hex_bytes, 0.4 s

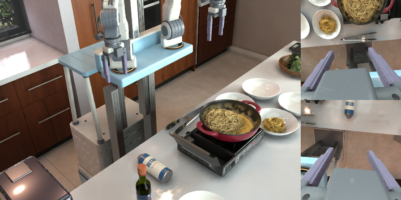R -167 621 1136, 0 100 0, -71 0 -70, 80. L 278 569 1396, 0 100 0, -71 0 -70, 80. Camera 1081, -2 55 83, 100 4 0

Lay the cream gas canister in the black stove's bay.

800800721800800800000801800721800800800000
